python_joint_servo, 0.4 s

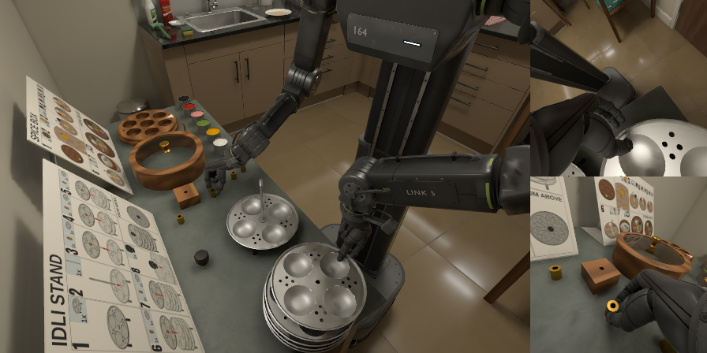R joints -9 13 -14 95 -31 -66 109, 435 -275 20, 39 11 -91, 27 -96 0, 5, tips 13 25 104, 13 49 105, 5 36 60, -8 34 54, -18 33 48. L joints 67 37 -116 107 59 -61 -99, 375 142 68, 56 -1 -83, 83 -2 56, 27, tips 13 -19 105, 20 -58 105, 5 -58 106, -8 -34 56, -18 -33 50. Torso joints 920. Base. Camera 746 297 632, -50 -55 -67, -72 69 -2
right.servo_j([-0.161, 0.232, -0.248, 1.666, -0.538, -1.144, 1.908])
right.gripper.move(0.005)
right.move_thumb(0.013, 0.025, 0.104)
right.move_index(0.013, 0.049, 0.105)
right.move_middle(0.005, 0.036, 0.060)
right.move_ring(-0.008, 0.034, 0.054)
right.move_little(-0.018, 0.033, 0.048)
left.servo_j([1.165, 0.639, -2.018, 1.876, 1.036, -1.073, -1.723])
left.gripper.move(0.027)
left.move_thumb(0.013, -0.019, 0.105)
left.move_index(0.020, -0.058, 0.105)
left.move_middle(0.005, -0.058, 0.106)
left.move_ring(-0.008, -0.034, 0.056)
left.move_little(-0.018, -0.033, 0.050)
torso.move(0.920)
base.move(0.000, 0.000, 0.000)

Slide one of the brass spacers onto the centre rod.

right.gripper.move(0.000)
right.move_thumb(0.015, 0.043, 0.099)
right.move_index(0.016, 0.032, 0.098)
right.move_middle(0.005, 0.036, 0.056)
right.move_ring(-0.008, 0.033, 0.051)
right.move_little(-0.017, 0.033, 0.046)
left.servo_j([1.136, 0.656, -2.028, 1.926, 0.770, -1.070, -1.571])
left.gripper.move(0.023)
left.move_thumb(0.013, -0.022, 0.104)
left.move_ring(-0.009, -0.034, 0.056)
left.move_little(-0.017, -0.032, 0.050)
